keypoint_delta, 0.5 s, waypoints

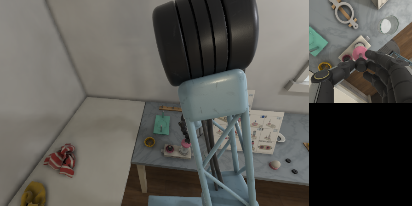R 197 698 475, 2 100 -4, 59 -4 -80, 27, tips 0 -24 175, 30 19 177, 0 26 178, -30 18 176. Base. Camera 1737, 0 68 73, 100 0 0

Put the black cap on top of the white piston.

R502527500509499488492501511t500506498i500500500m500490497r500501500 B500500499
